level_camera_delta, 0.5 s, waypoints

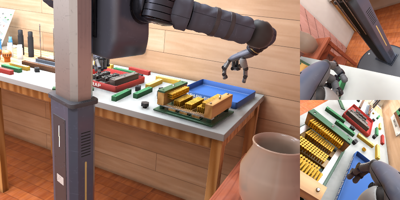R 390 408 1546, 0 100 0, -82 0 58, 70, tips 15 4 125, 24 89 126, 7 90 126, -10 41 66, -21 39 60. L -222 460 1690, 0 100 0, -31 0 95, 32, tips 16 -14 109, 16 -80 109, 6 -43 75, -10 -40 66, -21 -39 59. Base. Camera 561, 2 32 95, 100 -6 0

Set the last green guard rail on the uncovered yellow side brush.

R500500500500500500501t500500500i500501500m500500500r500500499l500500500 L388538540501524501499t500500500i500500500m500500499r500500499l499500499 B500500500
